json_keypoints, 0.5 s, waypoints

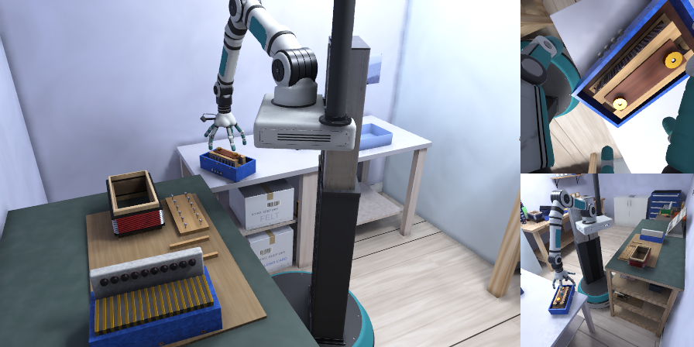R 376 -438 836, 0 0 -100, -70 -71 0, 152, tips 0 -84 147, 112 -37 129, 49 68 147, -50 69 147, -112 -36 130. Base. Camera 36 1231 1510, 10 -89 -44, -99 -10 -1
{"arm": {"points": [375.9, -438.3, 956.4, 436.6, -376.7, 836.5, 315.2, -499.2, 836.2], "thumb": [0.0, -83.7, 146.6], "index": [112.3, -36.8, 128.8], "middle": [49.3, 68.3, 147.0], "ring": [-49.7, 68.6, 147.1], "little": [-112.1, -36.5, 129.9]}, "base": [0.0, 0.0, 0.000]}

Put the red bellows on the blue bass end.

{"arm": {"points": [472.0, -310.7, 1056.8, 486.4, -226.3, 937.0, 457.8, -394.6, 936.6], "thumb": [0.0, -83.9, 146.3], "index": [112.4, -36.6, 128.6], "middle": [49.3, 68.3, 146.2], "ring": [-49.5, 67.6, 146.3], "little": [-113.4, -36.9, 128.6]}}
